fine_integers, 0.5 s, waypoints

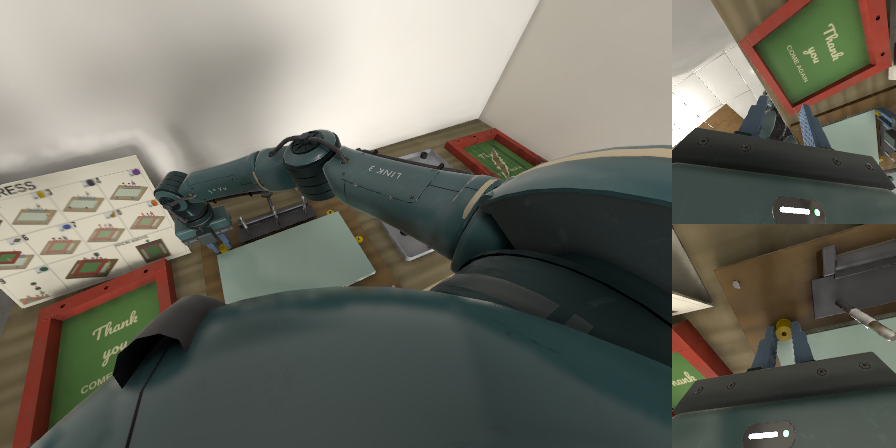R 525 64 845, 1 -1 -100, -10 -99 0, 21. L 317 351 1044, -1 1 -100, 71 -71 -1, 45. Base. Head -31 53. Camera 93 -38 1366, 52 -31 -80, -51 -86 0
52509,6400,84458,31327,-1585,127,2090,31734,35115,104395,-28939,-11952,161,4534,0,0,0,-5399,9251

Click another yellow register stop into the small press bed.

52534,6408,85754,31325,-1583,126,3490,31710,35107,104369,-28940,-11949,157,4534,-25,-24,-2,-5392,9249
